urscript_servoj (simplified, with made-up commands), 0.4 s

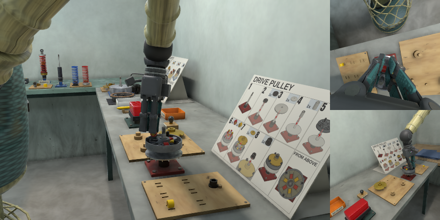R joints 142 38 35 131 -58 -64 -74, 506 -191 932, -18 -7 -98, 68 71 -18, 13. Torso joints 561. Camera 122 -948 1186, 49 84 -23, 87 -50 0
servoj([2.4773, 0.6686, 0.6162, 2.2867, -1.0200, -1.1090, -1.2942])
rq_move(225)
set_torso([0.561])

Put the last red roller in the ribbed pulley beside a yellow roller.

servoj([2.4533, 0.6513, 0.6132, 2.2775, -1.0319, -1.0877, -1.2877])
rq_move(237)
